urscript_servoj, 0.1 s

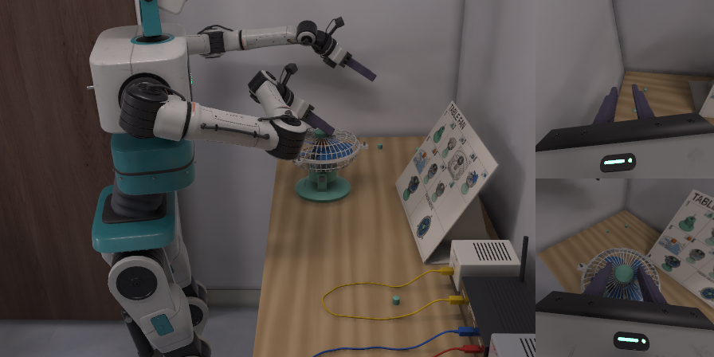R joints 70 -3 -87 95 -155 78 72, 503 180 206, 67 34 -66, 45 -89 0, 58. L joints 65 58 -60 78 -128 47 30, 714 452 258, 79 8 -60, 10 -99 0, 34. Torso joints 392. Base. Camera 166 -1497 917, 9 89 -45, 99 -13 -5
servoj([1.2298, -0.0471, -1.5145, 1.6519, -2.7079, 1.3655, 1.2481]) # right
rq_move(139) # right
servoj([1.1389, 1.0120, -1.0471, 1.3633, -2.2394, 0.8280, 0.5286]) # left
rq_move(187) # left
set_torso([0.392])
set_base([0.000, 0.000, 0.0000])

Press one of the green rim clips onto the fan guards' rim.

servoj([1.2342, -0.0425, -1.5099, 1.6712, -2.7033, 1.3809, 1.2509]) # right
servoj([1.1266, 1.0096, -1.0487, 1.3616, -2.2490, 0.8158, 0.5367]) # left
set_base([0.000, 0.000, -0.0003])
